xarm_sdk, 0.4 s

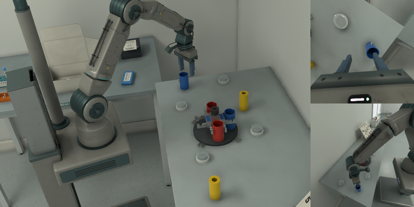R 536 226 969, 0 0 -100, -35 94 0, 61. Base. Camera 30 -1281 1976, 17 78 -60, 95 -30 -11
arm.set_servo_cartesian([535.9, 225.7, 968.9, 180.0, 0.1, -159.6])
arm.set_gripper_position(473)
base.move(0.0, 0.0, 0.0)

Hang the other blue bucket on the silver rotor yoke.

arm.set_servo_cartesian([529.3, 263.5, 960.6, 179.5, -0.1, -163.3])
